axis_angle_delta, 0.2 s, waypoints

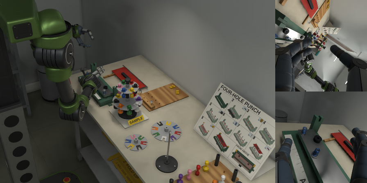R 462 307 903, 62 76 -21, 74 -47 49, 126, tips 0 -75 145, 12 73 147, -12 73 147. L 526 454 1045, 35 -87 -36, 50 -15 85, 40, tips 0 29 146, 12 -28 146, -12 -28 147. Base. Camera -256 -1315 2038, 45 68 -58, 84 -53 2

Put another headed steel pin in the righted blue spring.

right position: -0.5 -0.8 1.0; rotation: -0.44 -0.72 0.53 4.7; gripper: 11.3; thumb: 0.0 1.2 0.0; index: 0.0 -1.2 0.0; middle: 0.0 -1.1 0.0
left position: 0.0 0.0 0.0; gripper: 4.0; thumb: 0.0 0.0 0.0; index: 0.0 0.1 0.0; middle: 0.0 0.0 0.0
base: 0.0 0.0 0.0
